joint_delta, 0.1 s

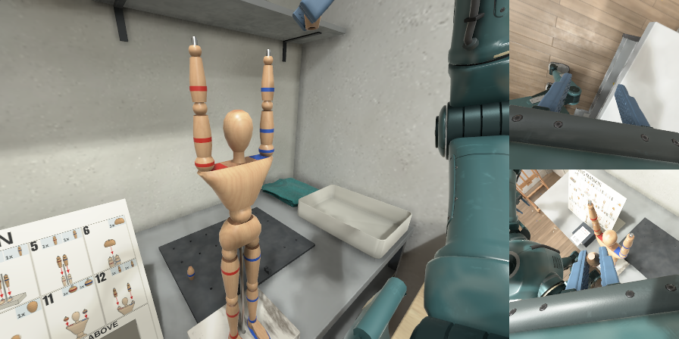R joints 151 61 -71 90 -42 110 10, 250 -258 541, 40 57 -72, 81 -59 0, 16. L joints 126 4 99 126 -114 -61 -25, 182 511 101, 1 0 -100, 99 10 1, 66. Torso joints 294. Base. Head -40 20. Camera 100 -60 463, 72 -60 -34, -64 -77 0

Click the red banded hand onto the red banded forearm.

R499452485496516449494484 L500500500500499499501500 B500500500 E500500
